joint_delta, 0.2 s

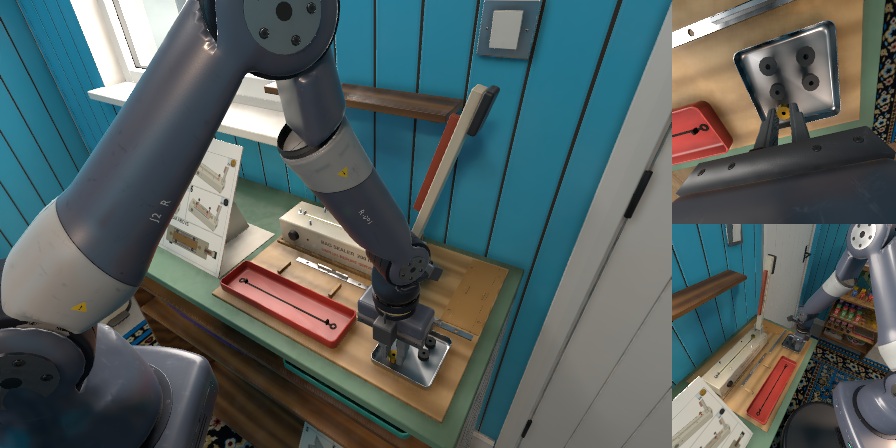R joints 65 53 98 -1 28 -32, 231 -373 32, 0 -1 -100, -54 -84 1, 18. Torso joints 584. Base. Camera -168 -311 600, 81 4 -59, 1 -100 -6

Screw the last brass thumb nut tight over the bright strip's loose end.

R500498500500503500498 B500500500
